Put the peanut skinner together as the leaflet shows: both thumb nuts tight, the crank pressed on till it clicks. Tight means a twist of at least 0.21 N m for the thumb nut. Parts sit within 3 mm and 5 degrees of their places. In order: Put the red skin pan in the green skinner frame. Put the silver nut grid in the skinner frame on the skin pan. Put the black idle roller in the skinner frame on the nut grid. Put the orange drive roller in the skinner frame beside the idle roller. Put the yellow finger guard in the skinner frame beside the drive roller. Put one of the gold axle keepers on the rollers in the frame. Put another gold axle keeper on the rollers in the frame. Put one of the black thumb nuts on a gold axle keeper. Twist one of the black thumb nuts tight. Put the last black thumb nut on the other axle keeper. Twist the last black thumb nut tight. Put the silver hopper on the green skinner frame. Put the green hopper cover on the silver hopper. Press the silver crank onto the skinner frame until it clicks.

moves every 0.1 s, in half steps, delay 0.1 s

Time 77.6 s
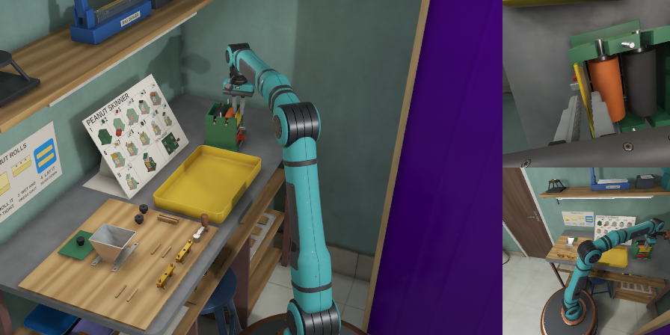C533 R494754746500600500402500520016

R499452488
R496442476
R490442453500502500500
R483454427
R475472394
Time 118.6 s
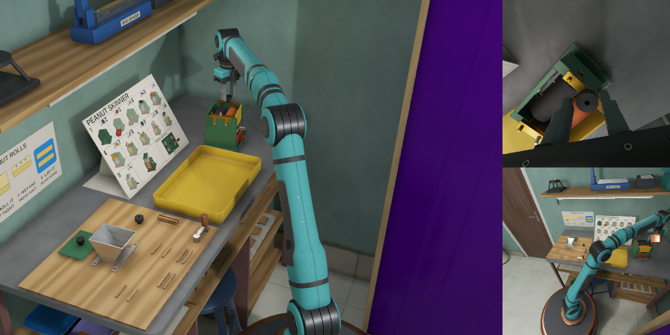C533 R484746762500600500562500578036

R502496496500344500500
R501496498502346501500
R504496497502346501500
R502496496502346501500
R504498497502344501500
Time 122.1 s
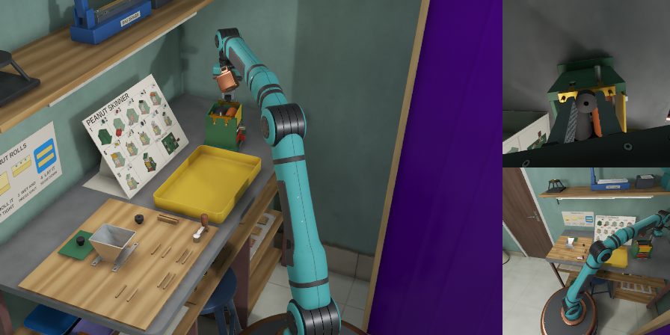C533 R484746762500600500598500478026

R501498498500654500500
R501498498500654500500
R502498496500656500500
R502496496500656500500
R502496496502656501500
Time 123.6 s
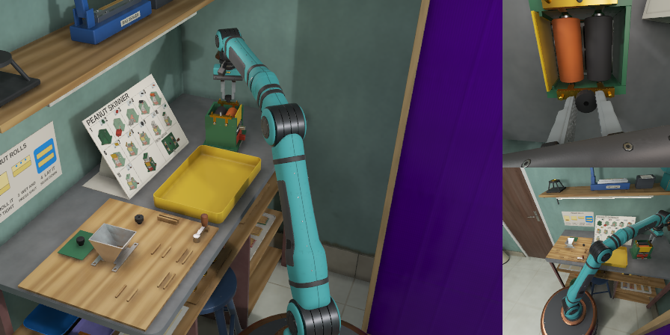C533 R484746762500600500401500513026

R502496496500656500500
R502496496500656500500
R500496496498654499500
R500496496498654499500
R500496496498654499500
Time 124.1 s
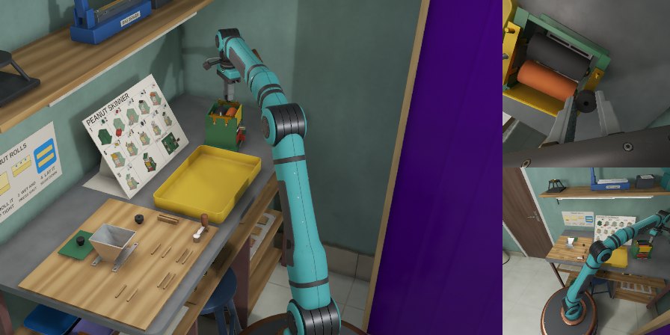C533 R484746762500600501469499595026

R502496496500656500500
R501496498500656500500
R501496498500656500500
R501496498500634500500
R501496498500592500500
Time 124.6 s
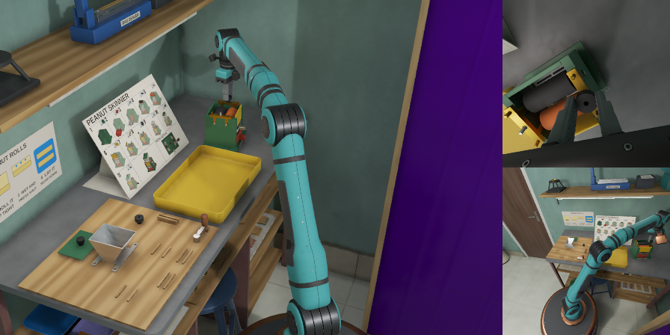C533 R484746762500600500565499576026

hold
hold
hold
hold
hold
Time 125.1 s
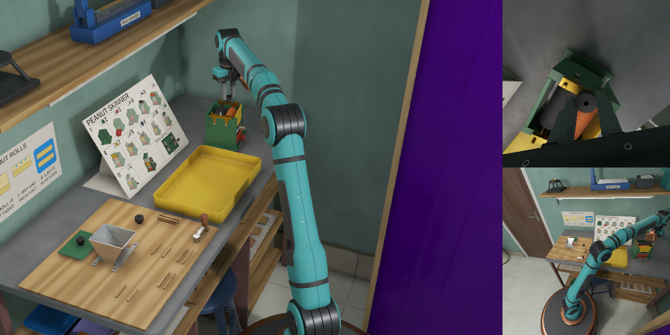C533 R484746762500600500585500553026

R501496498500454500510
R501496498500408500500
R502496496500368500500
R502496496500352500500
R502496496500346500500
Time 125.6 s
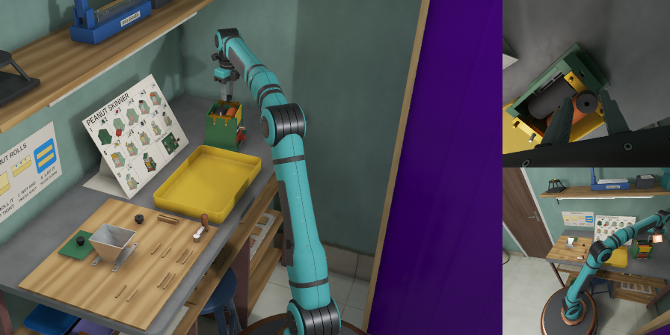C533 R484746762500600500554500584036

R502496496500346500500
R501498498500346500500
R501498498502346501500
R503498499502344501500
R504498497502344501500
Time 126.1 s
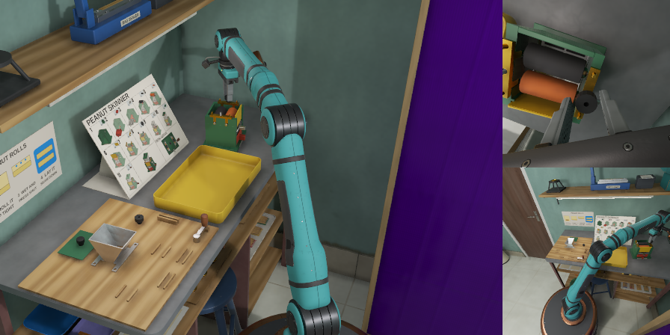C533 R484746762500600500457500590036

R504496497502344501500
R502496496502346501500
R501496498500346500500
R501496498500346500500
R501498498500346500500
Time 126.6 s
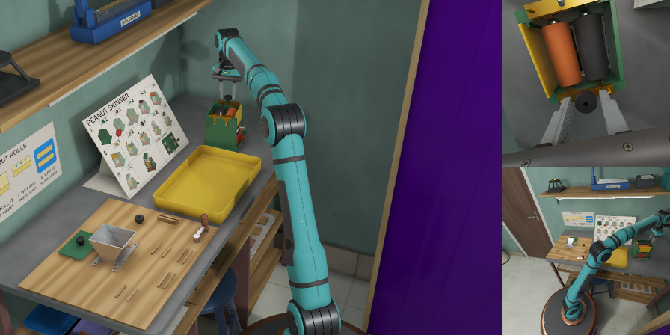C533 R484746762501600500400501500036

R504498497499344502500
R504498497499344502500
R504496497499344502500
R501496498499346502500
R501496498499346502500
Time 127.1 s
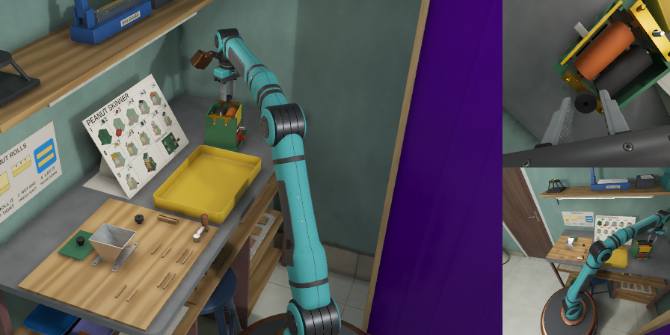C533 R484746762500600500440500420036

R501496498500346500500
R503498499500346500500
R504498497500344500500
R502498496500344500500
R501496498500344500500
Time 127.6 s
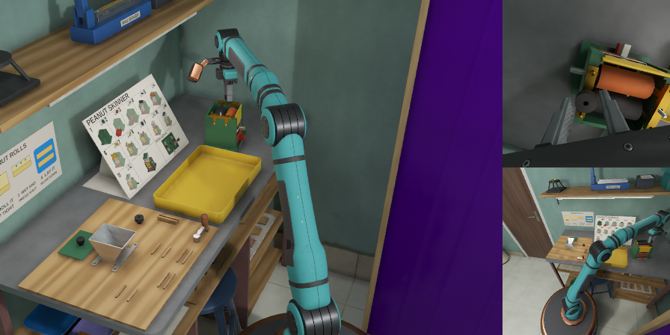C533 R484746762500600501536500407036

R501496498498346499500
R501496498498346499500
R503498499498346499500
R502498496500366500500
R502496496500408500500
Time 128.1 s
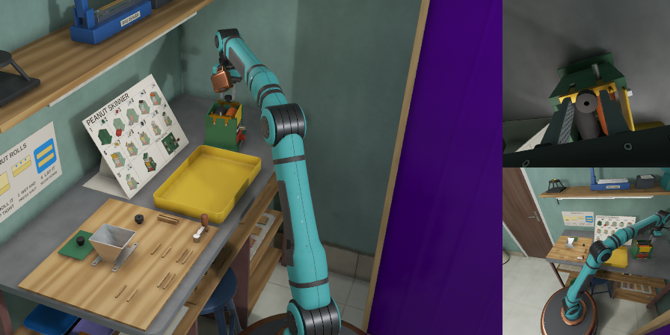C533 R484746762500600500598500482036

R502496496
hold
hold
hold
hold
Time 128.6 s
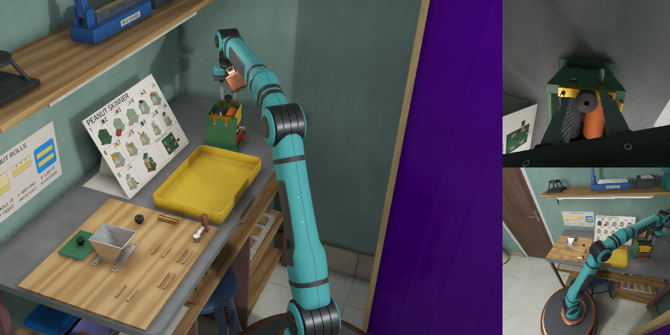C533 R484746762500600500599500512036

R501498498500546500464
R501498498500590500500
R501498498500630500500
R501498498500648500500
R501498498500654500500
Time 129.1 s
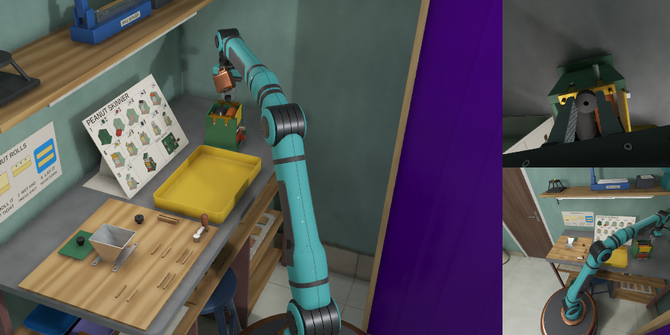C533 R484746762500600500595500469026

R501496498500656500500
R501496498500654500500
R501496498500654500500
R502496496500654500500
R502496496500656500500
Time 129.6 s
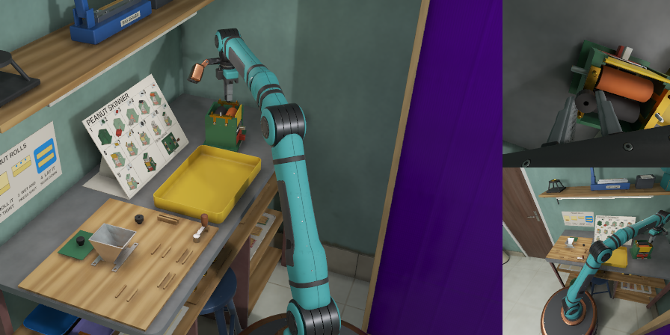C533 R484746762500600500514500401026

R502496496500656500500
R502496496500656500500
R502496496500654500500
R502496496500654500500
R502496496500654500500
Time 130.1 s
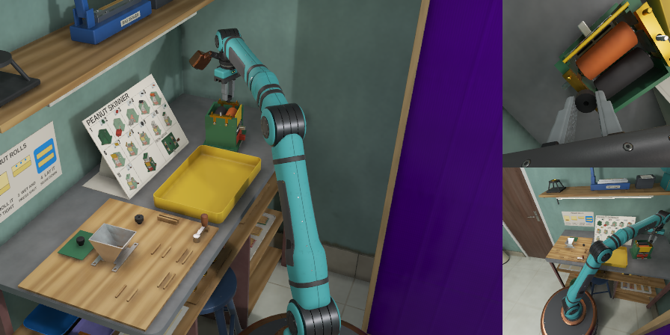C533 R484746762500600500429500429026

R502496496500656500500
R502496496500656500500
R502496496500656500500
R500496496500654500500
R500496496500654500500
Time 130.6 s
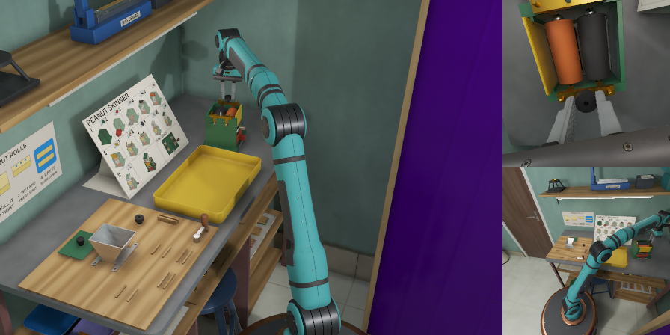C533 R484746763500600500403500524026

R500496496500654500500
R500496496500654500500
R500496496500656500500
R500496496500656500500
R500496496500656500500
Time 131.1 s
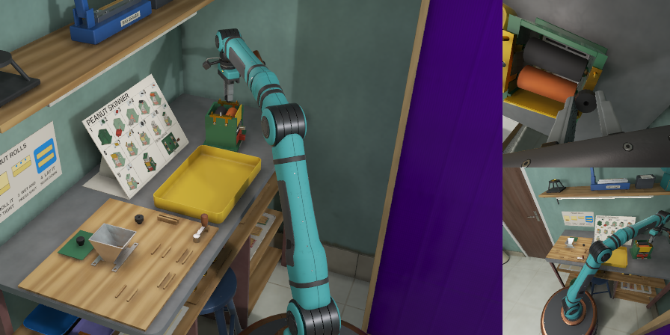C533 R484746762500600501469499595026

R499496497500654500500
R499496497500654500500
R499496497499654502500
R499496497499634502500
R499496497499592502500
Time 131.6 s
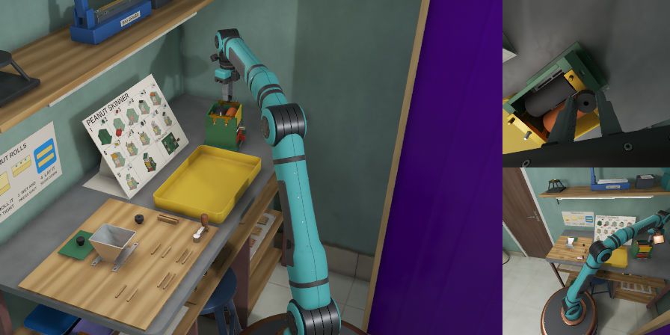C533 R484746762500600500565499576026

hold
hold
hold
hold
hold
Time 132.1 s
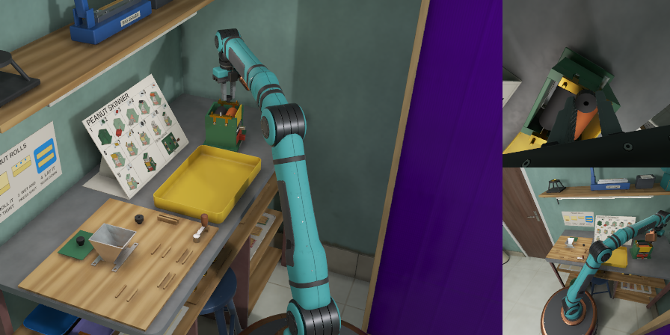C533 R484746762501600500585499553026

R501496498499454502510
R501496498499408502500
R501496498499368502500
R503496499500352500500
R502496496500348500500
R502496496502346501500
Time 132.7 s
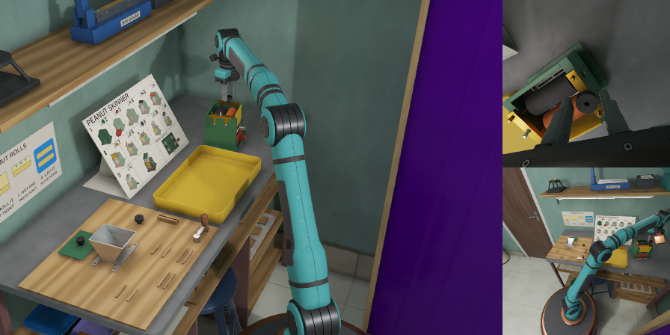C533 R484746762500600500545500589036

R502498496502346501500
R502498496502344501500
R501498498502344501500
R501496498502344501500
R503496499502346501500
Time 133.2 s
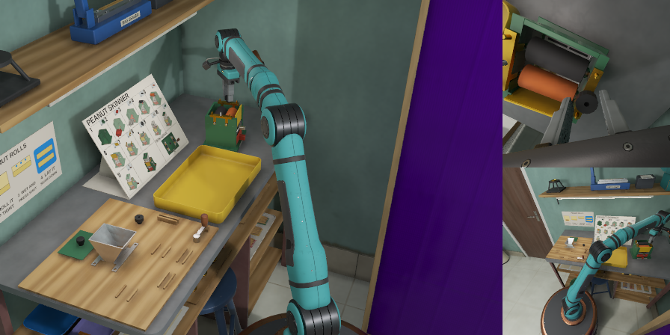C533 R484746762500600500448500585036

R504496497502346501500
R504496497500346500500
R502496496500346500500
R501498498500344500500
R501498498500344500500
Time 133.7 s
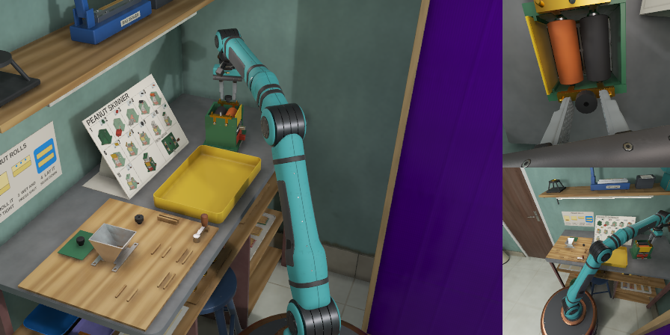C533 R484746762500600500400500500036

R501498498499344502500
R503496499499346502500
R503496499499346502500
R504496497499346502500
R502498496499346502500
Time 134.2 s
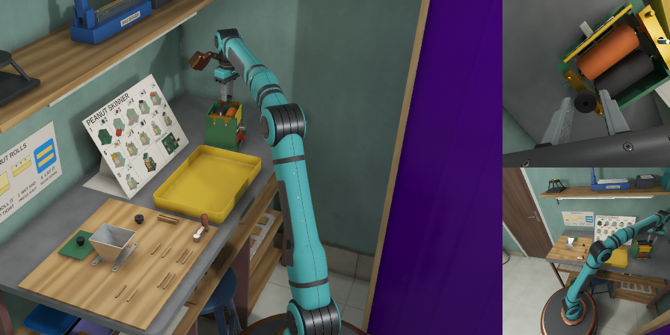C533 R484746762500600500448500415036

R502498496500344500500
R501498498500344500500
R501496498500344500500
R501496498500346500500
R503496499500346500500
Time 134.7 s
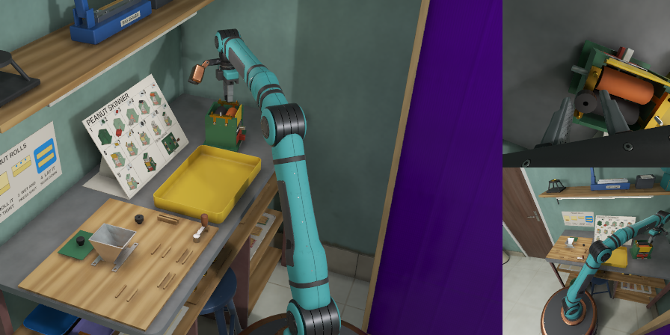C533 R484747762500600501546500411036

R503496499498346499500
R504496497498346499500
R502498496498366499500
R502498496500408500500
hold
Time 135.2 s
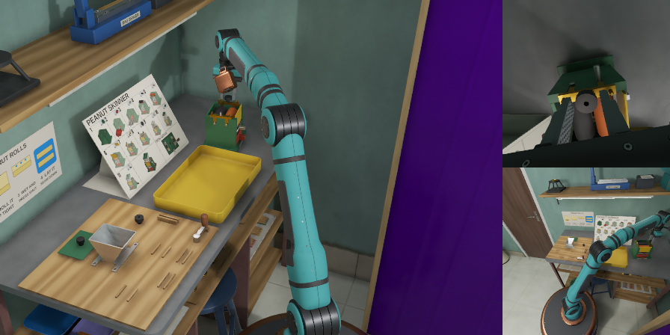C533 R484747762500600500600500491036

hold
hold
hold
hold
R501496498500546500464
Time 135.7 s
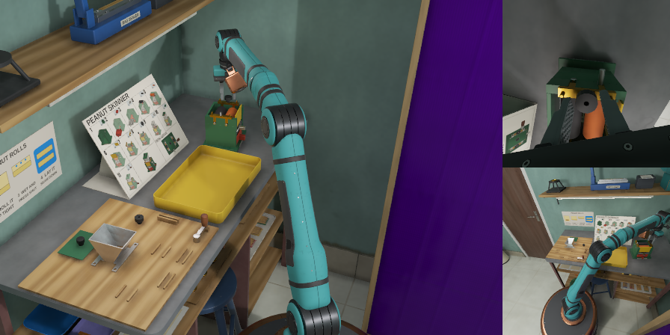C533 R484747762500600500599500512036

R501496498500590500500
R501496498500630500500
R501496498500648500500
R501496498500654500500
R501496498500654500500
